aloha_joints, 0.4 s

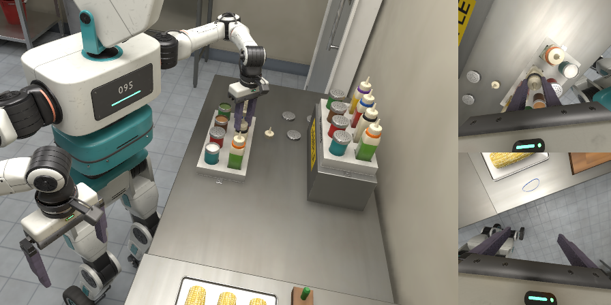R joints 108 76 -89 119 -77 104 -135, 360 -344 1058, 0 0 -100, 0 -100 0, 128. L joints 88 88 -79 131 -84 97 -155, 308 363 995, 0 1 -100, -31 -95 -1, 36. Torso joints 387. Base. Camera 828 -559 1780, -39 64 -66, 80 59 11
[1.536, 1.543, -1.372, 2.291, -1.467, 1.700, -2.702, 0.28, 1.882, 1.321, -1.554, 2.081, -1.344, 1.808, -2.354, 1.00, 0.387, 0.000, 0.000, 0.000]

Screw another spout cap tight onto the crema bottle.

[1.536, 1.547, -1.372, 2.292, -1.464, 1.692, -2.705, 0.37, 1.881, 1.321, -1.554, 2.080, -1.344, 1.808, -2.354, 1.00, 0.387, 0.000, 0.000, 0.000]
